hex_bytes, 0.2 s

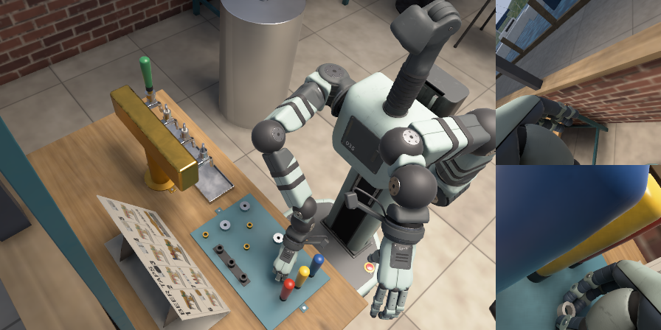R 195 1223 461, 0 100 0, -48 0 -88, 12, tips 13 28 105, 20 52 106, 5 51 105, -8 34 54. L 272 695 245, -1 100 0, 8 0 100, 81, tips 13 10 103, 18 -89 104, 3 -89 105, -11 -90 102. Base. Camera 1237, 5 81 58, 100 -7 0

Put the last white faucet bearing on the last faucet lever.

7CC7EC71A800800800FFF7FF7F28018008008008008008008008007EE800800800800800800000800800800800800800800800800800800800800800800
